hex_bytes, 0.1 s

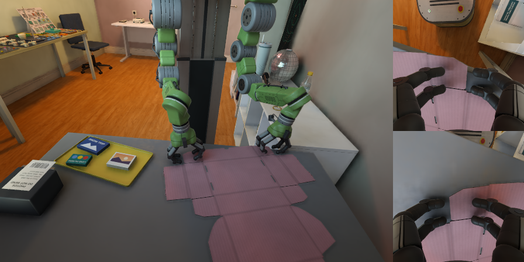R -5 540 579, 17 99 3, 97 -17 20, 45, tips 18 -30 130, 18 31 130, -18 31 130, -18 -30 130. L 347 540 650, -17 99 -4, 97 17 20, 46, tips 18 31 130, 18 -31 130, -18 -31 130, -18 31 130. Base. Camera 541, 3 57 82, 100 -6 0

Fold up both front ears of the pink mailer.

7FD849807800800800A2B8008008008008008008008008008007F48117FB7BD809800800800A36800800800800800800800800800800800800800800800
